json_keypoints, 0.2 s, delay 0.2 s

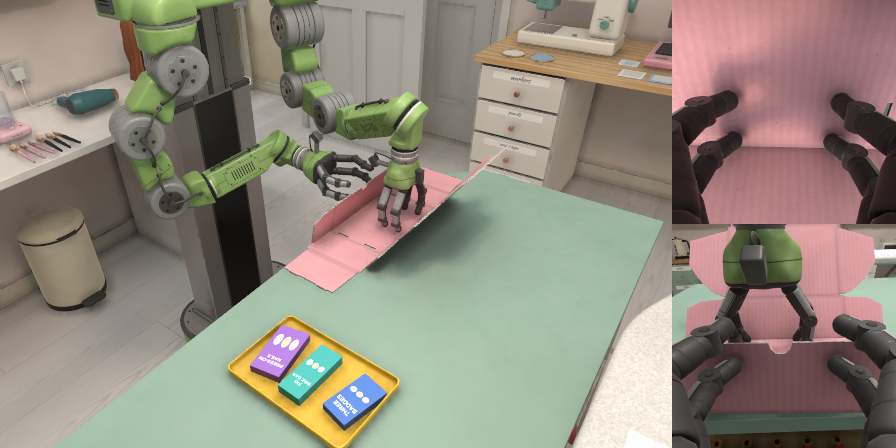R 408 6 882, 100 -1 -7, -1 -100 0, 74, tips 18 -45 147, 18 45 147, -18 44 147, -18 -45 147. L 522 28 818, 0 0 -100, 1 100 0, 70, tips 19 43 146, 18 -43 147, -18 -43 146, -18 42 147. Base. Camera 1055 -881 1517, -52 64 -57, 79 61 -3
{"right": {"points": [288.2, 6.6, 890.6, 408.2, 52.9, 882.5, 407.6, -41.1, 882.2], "thumb": [18.4, -44.9, 146.7], "index": [18.4, 45.1, 147.0], "middle": [-18.4, 44.5, 146.8], "ring": [-18.4, -44.7, 146.9]}, "left": {"points": [521.2, 28.1, 937.8, 522.3, 72.9, 817.8, 521.2, -16.8, 817.8], "thumb": [18.8, 42.9, 146.4], "index": [18.4, -42.9, 146.7], "middle": [-18.4, -43.0, 146.5], "ring": [-18.4, 42.3, 146.8]}, "base": [0.0, 0.0, 0.000]}

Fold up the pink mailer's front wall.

{"right": {"points": [236.4, 7.6, 879.6, 356.4, 53.7, 871.7, 355.7, -40.1, 871.3], "index": [18.4, 44.9, 146.5], "middle": [-18.4, 44.3, 146.9], "ring": [-18.4, -45.1, 147.0]}, "left": {"points": [518.9, 28.1, 940.5, 519.0, 74.8, 820.6, 517.8, -17.7, 820.3], "index": [18.4, -45.2, 147.6], "middle": [-18.4, -42.5, 146.5], "ring": [-18.4, 45.3, 146.8]}, "base": [-0.1, -0.1, 0.000]}
